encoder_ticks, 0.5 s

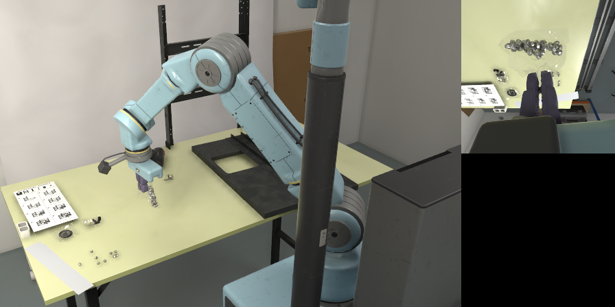R joints -43 34 -17 99 -6 55 89, 514 256 908, 4 -4 -100, -99 -16 -4, 4. Torso joints 458. Base. Camera -531 645 1539, 76 -48 -44, -54 -84 0
1563,2434,1853,3180,1978,2672,3063,4,458,0,0,2048

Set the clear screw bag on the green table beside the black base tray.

1673,2384,1822,3282,1972,2579,2964,0,458,0,0,2048
